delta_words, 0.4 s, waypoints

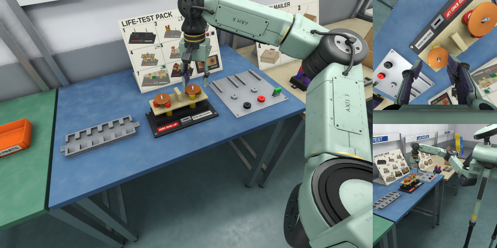R 11 390 557, 0 100 0, -94 0 35, 58. Base. Camera 517, -4 74 67, 100 5 0

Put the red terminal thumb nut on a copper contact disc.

R right 137 up 2 away 11 ccw 11 close 19 B500500500
